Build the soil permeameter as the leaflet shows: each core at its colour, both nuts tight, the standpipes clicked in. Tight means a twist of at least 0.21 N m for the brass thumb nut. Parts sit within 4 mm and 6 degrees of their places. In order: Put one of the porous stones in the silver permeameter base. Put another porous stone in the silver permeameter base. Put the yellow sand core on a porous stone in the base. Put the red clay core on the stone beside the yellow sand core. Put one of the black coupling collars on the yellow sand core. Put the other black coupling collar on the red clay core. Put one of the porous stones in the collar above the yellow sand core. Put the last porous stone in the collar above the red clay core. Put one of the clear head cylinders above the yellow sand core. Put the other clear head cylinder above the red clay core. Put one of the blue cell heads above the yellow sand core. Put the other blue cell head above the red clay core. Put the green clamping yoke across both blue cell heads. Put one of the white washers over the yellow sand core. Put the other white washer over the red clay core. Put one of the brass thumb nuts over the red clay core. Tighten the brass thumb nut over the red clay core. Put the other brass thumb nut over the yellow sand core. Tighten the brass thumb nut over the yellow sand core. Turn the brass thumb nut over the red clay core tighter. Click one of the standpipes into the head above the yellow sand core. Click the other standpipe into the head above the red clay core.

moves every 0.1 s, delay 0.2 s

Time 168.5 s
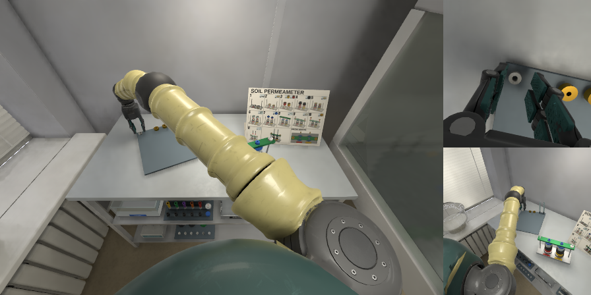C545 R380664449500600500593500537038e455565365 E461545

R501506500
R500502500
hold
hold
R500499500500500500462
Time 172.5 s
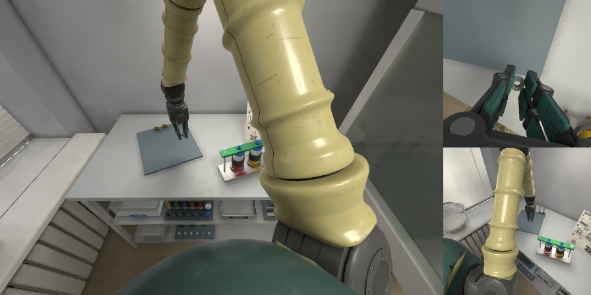C545 R457635404499600501593501536017e500481345 E461545

R547486474
R547487474
R547488474
R546490474
R540492477e530488483
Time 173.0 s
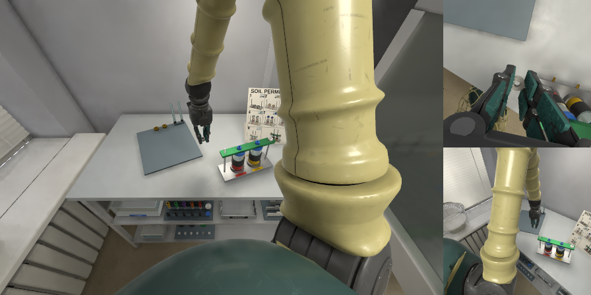C545 R483627389499600501593501536017e518468334 E461545

R533495482e524491487
R524499488e513495492
R515502493
R507503497
R503502498
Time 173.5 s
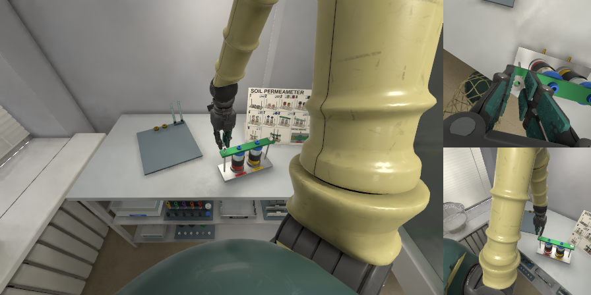C545 R503624378499600500593501536017e532461326 E461545

hold
R500500500
hold
hold
hold
hold
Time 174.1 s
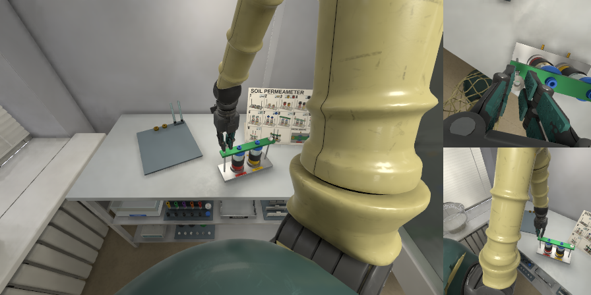C545 R505625377500600500593500536017e533461326 E461545

R499501500
R499503500
R499504501
R499504501
R499504500
R500505499
R500505499
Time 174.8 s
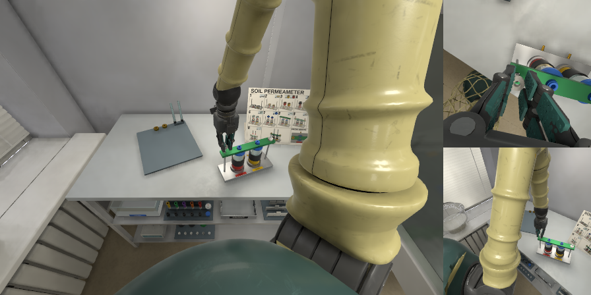C545 R505626377500600500593500536017e532462328 E461545

R500504500
R500504500
R500505499
R500505499
R500504500
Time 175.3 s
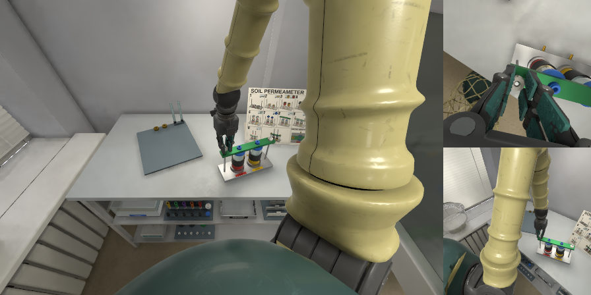C545 R505629377500600500593500536017e530464330 E461545

R500504500
R500505500
R500505499
R500505499
R500503500
